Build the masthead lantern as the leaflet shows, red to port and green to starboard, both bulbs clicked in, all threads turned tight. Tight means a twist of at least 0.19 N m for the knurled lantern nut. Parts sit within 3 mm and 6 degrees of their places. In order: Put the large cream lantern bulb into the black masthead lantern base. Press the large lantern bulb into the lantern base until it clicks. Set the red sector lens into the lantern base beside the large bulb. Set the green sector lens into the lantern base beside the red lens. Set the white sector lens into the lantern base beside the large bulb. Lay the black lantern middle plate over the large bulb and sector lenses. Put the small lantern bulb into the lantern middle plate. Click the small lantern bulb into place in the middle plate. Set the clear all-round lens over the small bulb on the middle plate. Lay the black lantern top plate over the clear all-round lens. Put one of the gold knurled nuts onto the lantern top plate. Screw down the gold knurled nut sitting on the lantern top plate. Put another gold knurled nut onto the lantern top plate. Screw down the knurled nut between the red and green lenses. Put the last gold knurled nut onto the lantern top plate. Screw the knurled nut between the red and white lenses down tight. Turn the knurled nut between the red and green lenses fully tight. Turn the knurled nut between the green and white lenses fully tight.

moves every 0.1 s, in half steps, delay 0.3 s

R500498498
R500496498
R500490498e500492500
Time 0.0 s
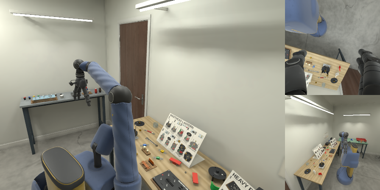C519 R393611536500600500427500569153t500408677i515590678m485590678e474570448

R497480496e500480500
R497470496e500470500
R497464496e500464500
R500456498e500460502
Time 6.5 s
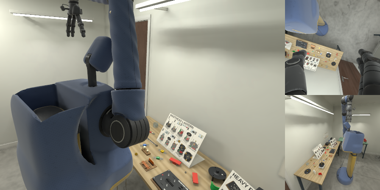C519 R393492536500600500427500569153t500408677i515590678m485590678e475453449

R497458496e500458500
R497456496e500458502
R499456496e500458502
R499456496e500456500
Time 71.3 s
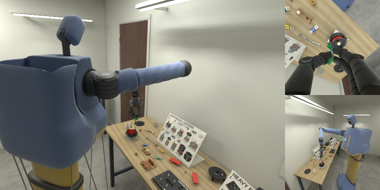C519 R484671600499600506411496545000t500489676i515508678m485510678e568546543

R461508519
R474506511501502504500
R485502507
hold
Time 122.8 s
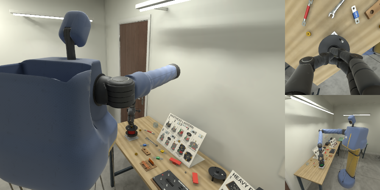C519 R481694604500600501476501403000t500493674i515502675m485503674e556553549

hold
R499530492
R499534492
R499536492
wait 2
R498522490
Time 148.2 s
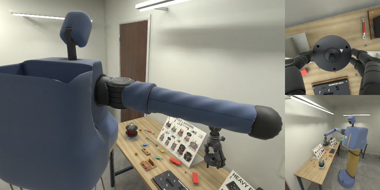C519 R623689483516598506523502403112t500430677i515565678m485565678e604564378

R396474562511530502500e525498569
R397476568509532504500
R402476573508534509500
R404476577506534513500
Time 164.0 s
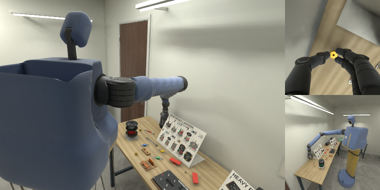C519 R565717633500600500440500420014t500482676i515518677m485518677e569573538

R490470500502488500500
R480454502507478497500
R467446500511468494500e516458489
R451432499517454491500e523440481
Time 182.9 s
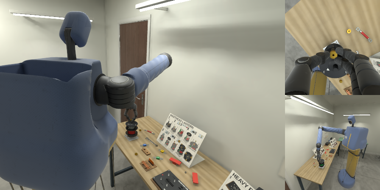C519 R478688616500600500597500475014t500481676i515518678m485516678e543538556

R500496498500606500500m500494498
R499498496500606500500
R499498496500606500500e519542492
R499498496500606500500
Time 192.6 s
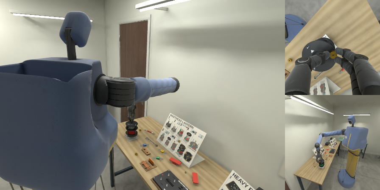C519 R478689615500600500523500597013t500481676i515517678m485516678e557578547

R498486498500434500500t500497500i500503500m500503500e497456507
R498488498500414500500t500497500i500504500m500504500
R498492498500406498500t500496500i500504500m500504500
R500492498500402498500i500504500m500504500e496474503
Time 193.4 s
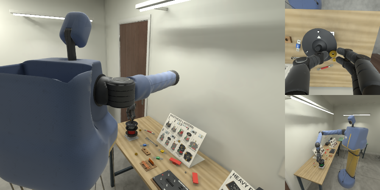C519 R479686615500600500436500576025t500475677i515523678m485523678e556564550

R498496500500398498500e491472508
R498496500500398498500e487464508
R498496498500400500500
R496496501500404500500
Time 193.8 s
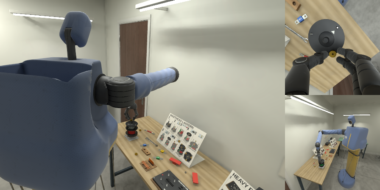C519 R479686616500600500401500513026t500475677i515523678m485523678e554557551

R496496501500408500500
R498496498502412498500
R498498498502406500500
R496498499500400500500
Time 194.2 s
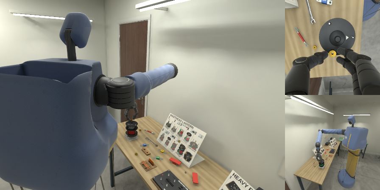C519 R478686616500600500415500447026t500475677i515523678m485523678e552551552

R496496499500396498500
R496496499500394498500e478466510
R496496499500394500500
R496496499500394500500
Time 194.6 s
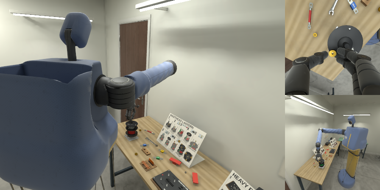C519 R478686616500600500470500405026t500475677i515523678m485523678e549546553

R498498498500394500500e475466509
R496496499500394500500
R495498497502394500500
R495500497502396500500e471466507
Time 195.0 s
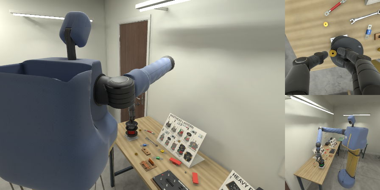C519 R478686616500600500545500410026t500475677i515523678m485523678e544537555

R497502496500394498500
R497502496500394498500t500505500i500495500m500494500
R497506496500392500500
R499506496500400500500t500505500i500495500m500494500
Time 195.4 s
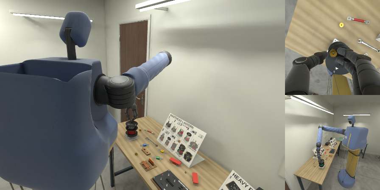C519 R478687616500600500594500466026t500475677i515523678m485523678e537529557

R500504498500438500500t500505500i500495500m500494500
R498500498t500501500i500499500m500499500e497510505
Rt500504498i500498499m500497498e506514501
R498500498502510500500t500507497i500495498m500494497
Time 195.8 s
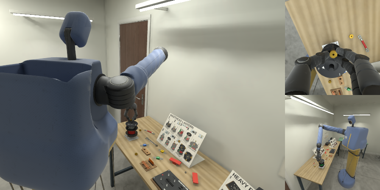C519 R478688616500600500595500530016t500480677i515519678m485517679e531523558

R498500500502548500500t500510496i500493497m500493497
R496498501500588500500
R498498500500606500500m500493498
R498498498500608500500
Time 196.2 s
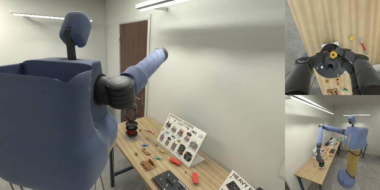C519 R478688616500600501598500518014t500481676i515517678m485517678e534526558

R498498498500606500500e531548494
R498498498500606500500
R498498498500606500500e524546496
R499498496500606500500
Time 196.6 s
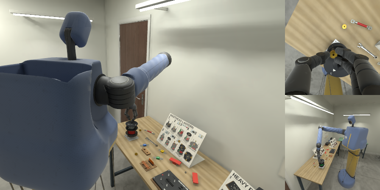C519 R478688616500600500584500445013t500481676i515517677m485516678e541535556

R499498496500606502500
R499498496500606500500e519546494
R497498496500606500500
R497498496500606500500e513540495
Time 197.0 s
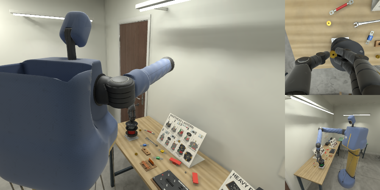C519 R478688616500600500523500403013t500481676i515517677m485515678e547544554

R497498494500606500500
R497498494500606500500
R497498494500606500500e513542494
R495498495500606502500
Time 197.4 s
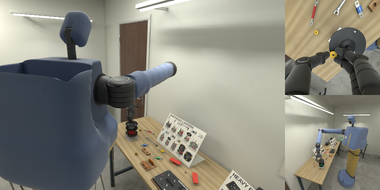C519 R479688616500600500449500414013t500481676i515516677m485515678e551552553

R495498495500604502500e511538496
R495498495500602500500t500510496i500496499
R495498495500600500500
R495498497500600502500e507532495
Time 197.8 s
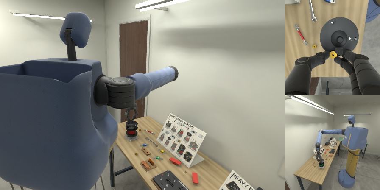C519 R479688616500600501404500473013t500481676i515516677m485515678e554559551

R493498497500602502500
R493498497500602500500
R493498497500602500500
R493498497500602502500e503532495
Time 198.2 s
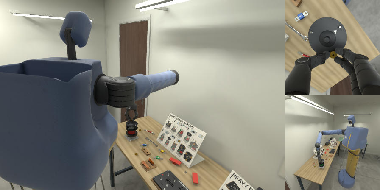C519 R479688616500600500410500544013t500481676i515517678m485516678e556565549

R493498497500602502500
R494498499500600502500
R494498499500600500500e501526496
R494498499500592500500
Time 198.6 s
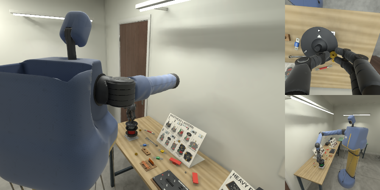C519 R479688615500600500462500593013t500481676i515517678m485516678e557572548

R496498499500556500500
R496498499500522500500
hold
hold
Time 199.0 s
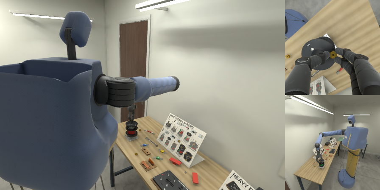C519 R478688615500600500521500598013t500481676i515517678m485516678e557576548

Rt500507498i500497499m500495498
Rt500502500i500499500m500499500
Rt500499500i500501500m500501500
Rt500498500i500502500m500502500
R498498498t500497500i500504500m500503500
Rt500496500i500504500m500504500
R498498498t500496500i500504500
Rt500496500i500502500
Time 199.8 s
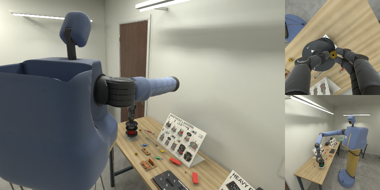C519 R478688615500600500523500597017t500479676i515518678m485518678e557576548

Rt500496500
hold
Rt500494501i500502500m500503500
R497496496t500494501e498492502
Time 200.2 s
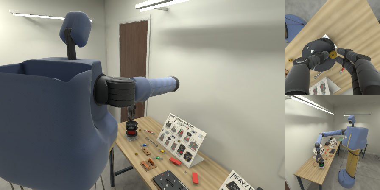C519 R478688616500600500523500597023t500477675i515522678m485521678e557576548

R497490496t500493502e499476504
R497482496t500493502i500501500e499472504
R498474498t500497501e499466504
R498466500t500503500e499452504
R498464500e495442507
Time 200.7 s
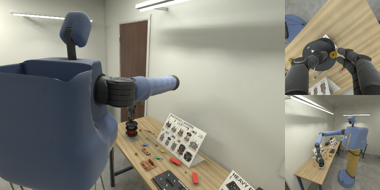C519 R478687615500600500523500597031t500470677i515524678m485524678e557572548

R498466498e495450507
R496476499e495466505
R498486498t500501500
hold
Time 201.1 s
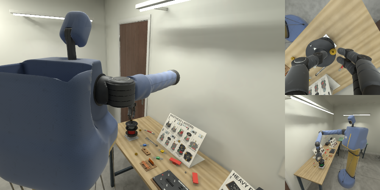C519 R478681615500600500523500597029t500473677i515524678m485524678e556561549

hold
hold
R505494505502500500500
R517490515506500499500
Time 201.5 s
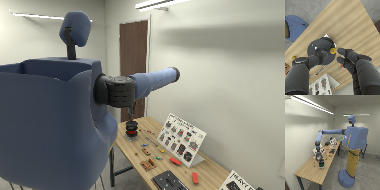C519 R478679615500600500523500597028t500474677i515524678m485524678e556559549

R533488526510500498500
R547490536514500499500
R562502547520500498500e540504472
R573518554522500498500e539510470
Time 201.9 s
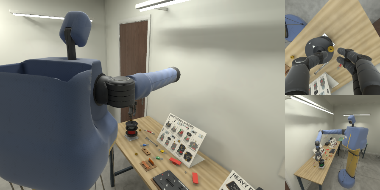C519 R482678619501600503523497597028t500474677i515524678m485524678e558558548

R577542551
R569562544500500500500
R555574531488500500500
R538574517484500501500e468544524
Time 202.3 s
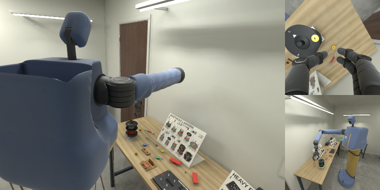C519 R497682630501599515523485596028t500474677i515524678m485524678e565560543

R523564506484500501500e464534525
R514552499488500500500
R507536495494500499500
R503528493496500499500
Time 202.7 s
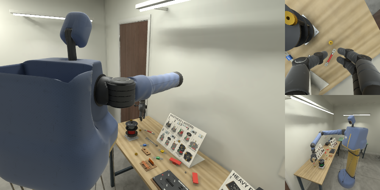C519 R506698634500600504523496597028t500474677i515524678m485524678e560568546

R501512496
R498502498500500500500
hold
hold
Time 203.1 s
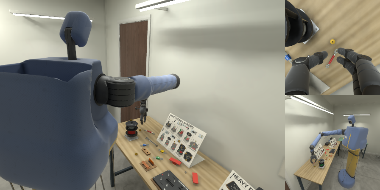C519 R508704633500600500523500597028t500474677i515524678m485524678e557572548

R494506499
R488518500
R480534500
R476544500
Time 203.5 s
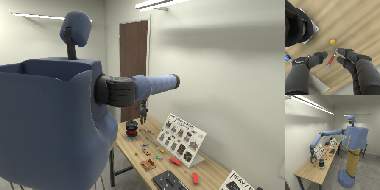C519 R507705634500600500523500597028t500474677i515524678m485524678e557572548

R474554501
R476558500e466540516
R484554499
R490546500
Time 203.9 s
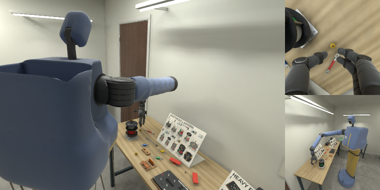C519 R503714634500600500523500597028t500474677i515524678m485524678e553579550

R498534498
R497528496
R498518498
R498514498
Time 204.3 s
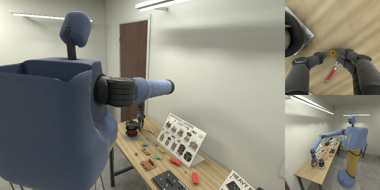C519 R501725634500600500523500597028t500474677i515524678m485524678e549585552

R498508498
hold
hold
R497502496
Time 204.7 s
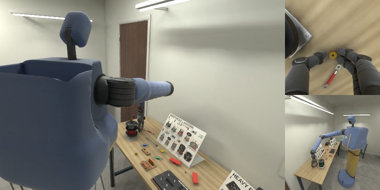C519 R501727634500600500523500597028t500474676i515524678m485524678e548587552

Rt500504500i500496500m500496500
Rt500505500m500495500
Ri500496500m500495500
R498502498t500505500i500496500m500495500
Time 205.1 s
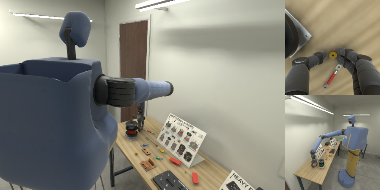C519 R501727634500600500523500597027t500474677i515523678m485524678e548587552

Rt500505500i500496500m500495500
Rt500505500i500496500m500495500
Rt500501500i500496500m500499500
Ri500496500
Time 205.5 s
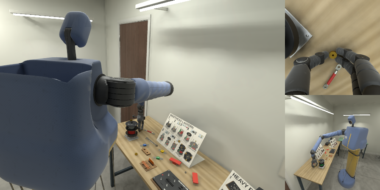C519 R501727634500600500523500597018t500478677i515518678m485518678e548587552

Ri500499500
Rt500505498i500499499m500496498
R497502496t500509497i500497498m500493498
Rt500511496i500494497m500492497
